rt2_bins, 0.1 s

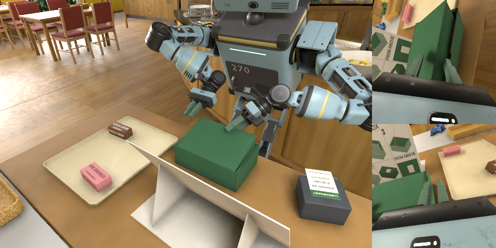R 511 -66 925, 93 -1 -36, -1 -100 -2, 15. L 485 112 903, 59 -53 -61, -73 -1 -69, 50. Base. Camera 1167 446 1419, -65 -53 -54, -61 79 -3

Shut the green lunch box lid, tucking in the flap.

0 128 128 128 128 128 128 220 124 128 129 128 128 128 135 128 128 128
